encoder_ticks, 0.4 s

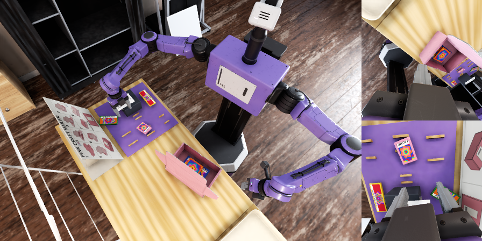R joints 67 73 113 87 -53 -106 -37, 512 -430 939, 2 19 -98, 99 -11 0, 66. L joints 109 78 74 106 -36 -93 82, 471 303 1013, 2 -43 -90, 46 -80 39, 0. Torso joints 758. Base. Camera 841 223 2000, -39 -30 -87, -63 77 2
2812,2881,3336,3043,1450,841,1622,66,3285,2932,2887,3258,1641,986,2976,0,758,0,0,2048

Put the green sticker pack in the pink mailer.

2860,2760,3343,2810,1383,743,1227,76,3285,2932,2887,3258,1641,986,2976,0,758,0,0,2048
